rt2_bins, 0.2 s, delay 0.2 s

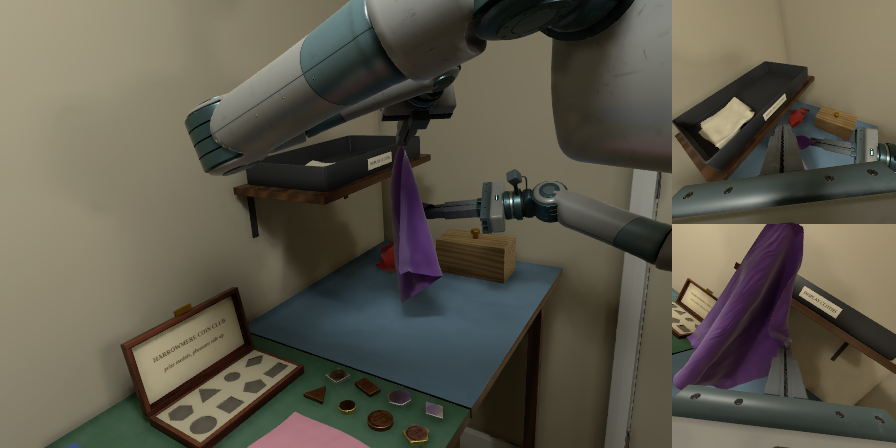R 613 -103 258, 77 63 -12, 62 -68 39, 2. L 575 -2 448, 77 -32 -55, -41 -91 -4, 2. Base. Camera -258 605 589, 85 -44 -30, -48 -87 -8

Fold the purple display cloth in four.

0 131 121 139 108 118 130 255 126 132 125 130 125 123 255 128 128 128
